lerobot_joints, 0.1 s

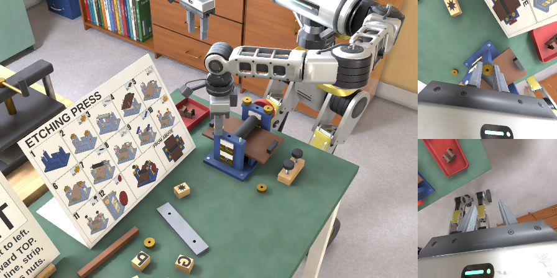R joints 132 66 -115 133 -68 89 -117, 305 -235 1042, 0 1 -100, 0 -100 -1, 48. L joints 99 21 -100 81 -81 85 -160, 499 79 970, 0 0 -100, -63 -78 0, 23. Torso joints 407. Base. Camera 1111 743 1761, -48 -55 -68, -75 66 0
{"right_j1.pos": 132.4, "right_j2.pos": 65.6, "right_j3.pos": -115.5, "right_j4.pos": 133.0, "right_j5.pos": -68.5, "right_j6.pos": 88.8, "right_j7.pos": -116.5, "right_grip.pos": 44, "left_j1.pos": 99.0, "left_j2.pos": 21.5, "left_j3.pos": -100.0, "left_j4.pos": 81.2, "left_j5.pos": -80.9, "left_j6.pos": 84.7, "left_j7.pos": -160.5, "left_grip.pos": 21, "t1.pos": 406.9, "forward.pos": 0.0, "left.pos": 0.0, "turn_left.pos": 0.0}

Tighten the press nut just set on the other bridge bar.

{"right_j1.pos": 132.4, "right_j2.pos": 65.6, "right_j3.pos": -115.5, "right_j4.pos": 133.0, "right_j5.pos": -68.5, "right_j6.pos": 88.7, "right_j7.pos": -116.5, "right_grip.pos": 44, "left_j1.pos": 99.4, "left_j2.pos": 21.5, "left_j3.pos": -100.7, "left_j4.pos": 81.2, "left_j5.pos": -80.4, "left_j6.pos": 84.4, "left_j7.pos": -135.0, "left_grip.pos": 30, "t1.pos": 406.9, "forward.pos": 0.1, "left.pos": 0.0, "turn_left.pos": 0.0}
